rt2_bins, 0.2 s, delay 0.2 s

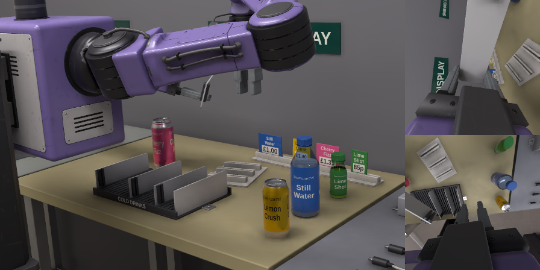R 391 -256 256, 0 0 -100, 9 -100 0, 24. L 476 -55 234, 57 -76 -30, -19 24 -95, 57. Base. Camera -572 -1102 494, 67 70 -25, 71 -71 -6

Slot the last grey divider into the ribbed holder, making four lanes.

0 132 150 136 128 128 136 190 128 128 128 111 117 110 117 128 128 128
